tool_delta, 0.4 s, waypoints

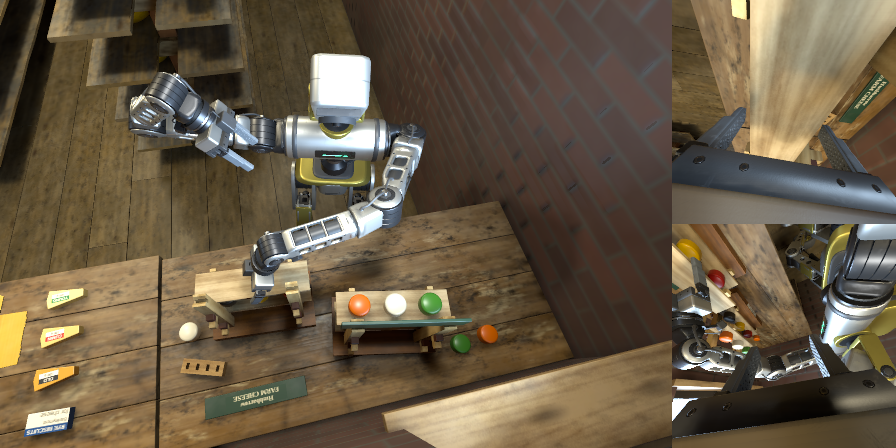R -181 637 492, 60 80 -3, 2 3 100, 69. L -191 890 250, -36 93 -10, 15 -5 -99, 101. Base. Camera 1119, 4 90 43, 100 -4 0

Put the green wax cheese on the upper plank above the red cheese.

R500500500 L523508348497500502500
